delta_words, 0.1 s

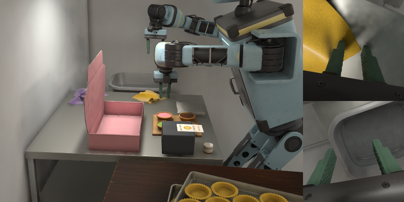R 30 387 1787, -1 100 0, -99 -1 11, 60. L 82 565 1607, 0 100 0, 99 0 11, 27. Base. Camera 580, 1 35 94, 100 -3 0

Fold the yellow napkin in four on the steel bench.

R right 0 L down 2 tipaway 0 close 1
